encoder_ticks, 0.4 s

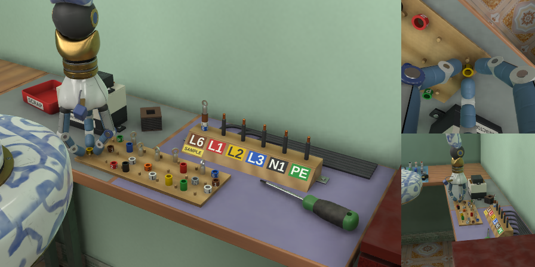R joints -24 44 1 122 -1 14 -80, 397 158 738, -1 0 -100, -28 96 0, 19, tips 0 -17 146, 15 9 146, -15 9 146. Torso joints 519. Base. Camera -151 -544 1243, 69 54 -48, 62 -78 1
1771,2551,2056,3437,2031,2207,1135,19,0,-17,146,15,9,146,-15,9,146,519,0,0,2048

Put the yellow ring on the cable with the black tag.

1771,2555,2057,3434,2030,2207,1136,19,0,-17,146,15,9,146,-15,9,146,519,0,0,2048
